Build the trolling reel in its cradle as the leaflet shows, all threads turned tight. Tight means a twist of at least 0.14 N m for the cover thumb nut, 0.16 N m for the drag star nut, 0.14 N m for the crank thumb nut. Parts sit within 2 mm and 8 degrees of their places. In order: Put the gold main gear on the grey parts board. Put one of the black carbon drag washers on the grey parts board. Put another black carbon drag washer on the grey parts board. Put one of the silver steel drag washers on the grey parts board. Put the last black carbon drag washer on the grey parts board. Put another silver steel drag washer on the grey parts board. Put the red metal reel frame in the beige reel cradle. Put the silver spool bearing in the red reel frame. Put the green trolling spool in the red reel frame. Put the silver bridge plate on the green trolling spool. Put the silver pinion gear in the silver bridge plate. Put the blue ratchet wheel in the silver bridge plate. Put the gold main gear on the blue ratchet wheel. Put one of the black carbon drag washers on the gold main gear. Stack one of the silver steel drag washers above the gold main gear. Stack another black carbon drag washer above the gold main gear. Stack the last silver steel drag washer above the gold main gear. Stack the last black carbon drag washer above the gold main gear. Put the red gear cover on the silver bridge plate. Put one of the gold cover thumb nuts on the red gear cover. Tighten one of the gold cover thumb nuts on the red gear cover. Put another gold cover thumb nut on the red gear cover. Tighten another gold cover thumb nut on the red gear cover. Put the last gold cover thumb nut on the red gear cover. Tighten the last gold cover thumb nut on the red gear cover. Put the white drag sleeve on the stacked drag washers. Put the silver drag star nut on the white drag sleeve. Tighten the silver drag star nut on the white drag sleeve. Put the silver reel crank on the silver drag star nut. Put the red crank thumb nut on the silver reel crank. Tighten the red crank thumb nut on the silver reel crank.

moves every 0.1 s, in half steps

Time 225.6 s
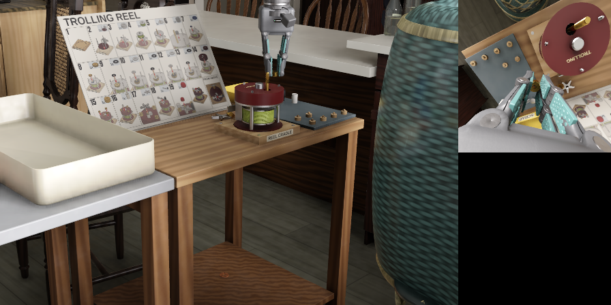C519 R528577655500600500401500487016e642489675

R453486469500412500500e455516513
R454492468500412500500e453518512
R453496469500414500500e450518512
R453500469500416500500e450520512
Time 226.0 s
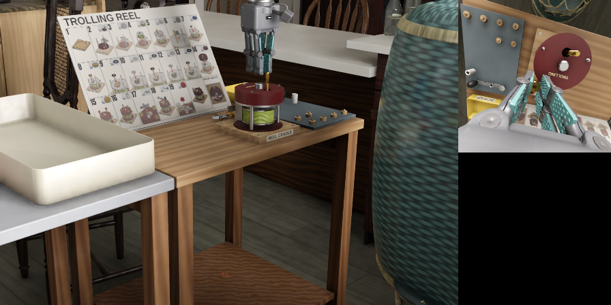C519 R518575648500600501429501430016e632492678

R461504472500426500500
R469506479500438500500
R477506485499456502500
R486506489499472502500
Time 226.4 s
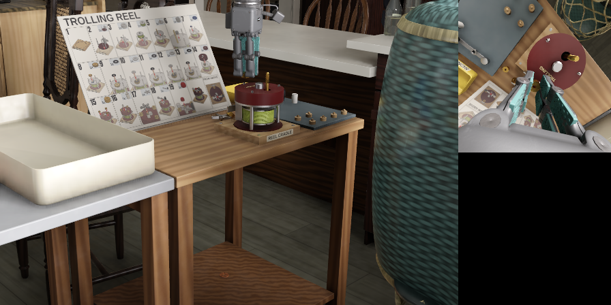C519 R510576644500600500468500405016e623496679

R494502495
hold
R500500500500500500500
hold
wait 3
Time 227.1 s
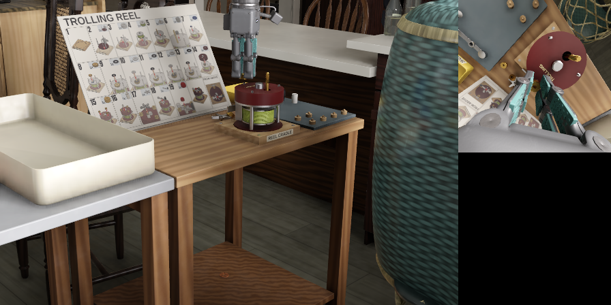C519 R510576643499600500473500404016e623496679

R501500496
R502502494
R502504494
R501508496
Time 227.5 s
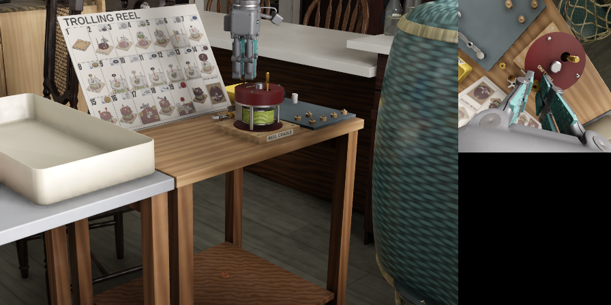C519 R510577642499600500473500404016e622496679

R500510497
R498510499
R500508500
R499510502
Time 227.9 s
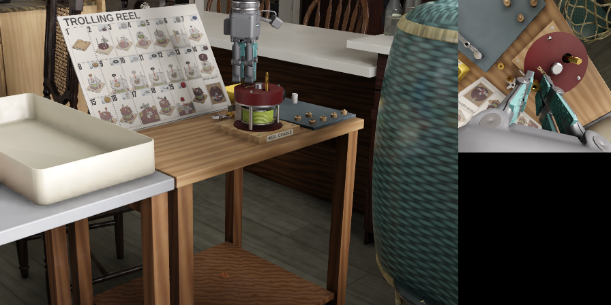C519 R510579642499600500473500404016e622497680

R500508500
R500500500
hold
hold
hold
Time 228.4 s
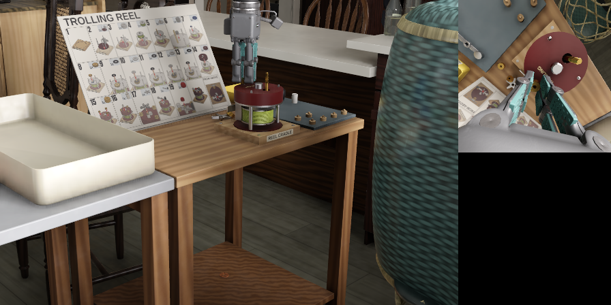C519 R510579642499600500473500404016e622497679

hold
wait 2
R500502500501506498500
R500502500500532500500
R500502500500564500500
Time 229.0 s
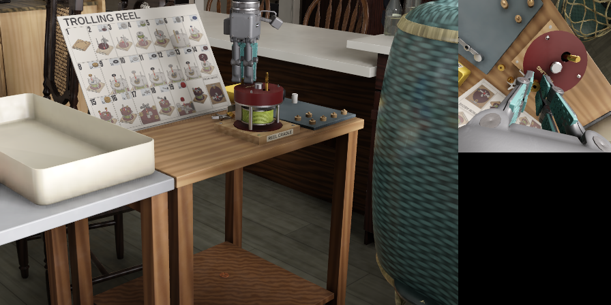C519 R510579642499600500464500407016e622495679

R502502501500588500500e498466476
R502502501500602500500
R502502501500610500500e497456468
R502502501500614500500
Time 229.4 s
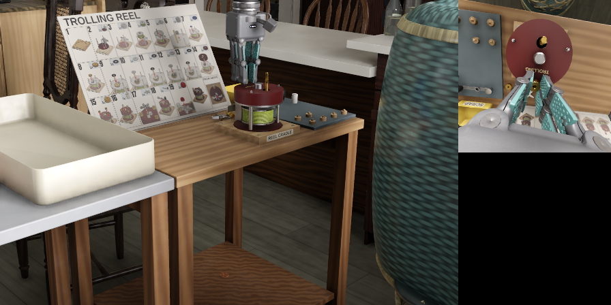C519 R510579642499600500412499453016e622487673

R502502501500614500500
R503502500500614500500e492448454
R503502500500616500500
R503502500500616500500
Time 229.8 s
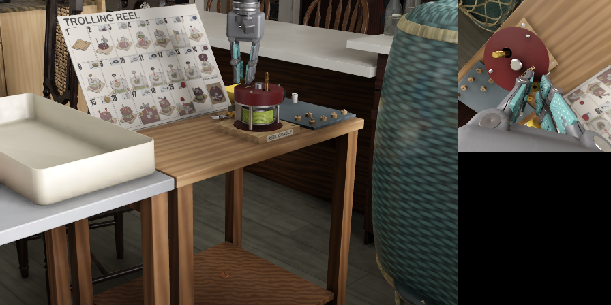C519 R510579642499600500406499535016e620476663

R503502500500614500500e483444439
R503502500500614500500
R503502500498614499500
R503502500498616499500e474446422
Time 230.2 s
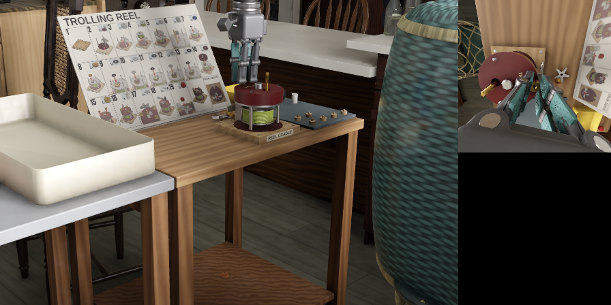C519 R510579642499600500464500593016e616464649

R502502501500616500500
R502502501500614500500
R502502501500614500500e462454408
R502502501500616500500
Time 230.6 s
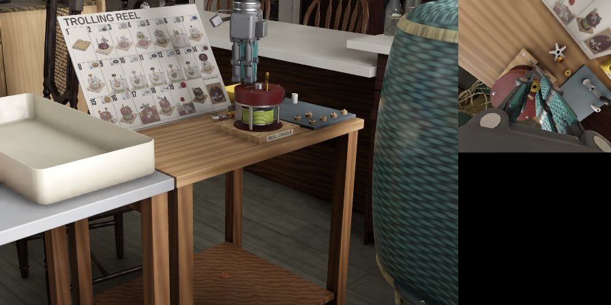C519 R510579642499600500545501589016e610453631

R502502501500614500500
R502502501501614498500e451470400
R502502501501614498500
R500500503500614500500
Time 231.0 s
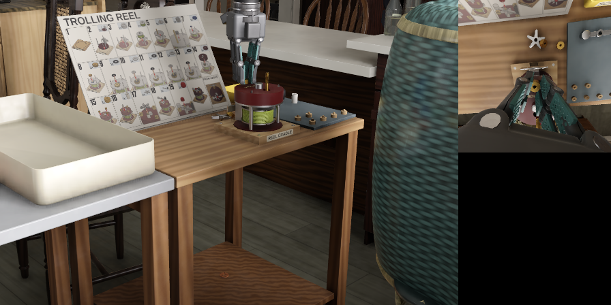C519 R510579641499600500597501525016e600447610

R500500503500614500500
R502500504500612500500
R502500504500602500500e448502410
R500500503501586498500
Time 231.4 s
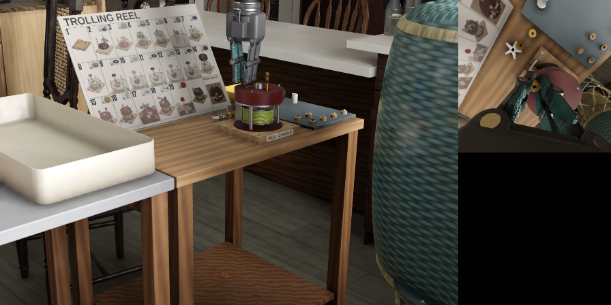C519 R510579641499600499585500448016e589445590

R500500503501552498500
R500500503503520500500
hold
hold
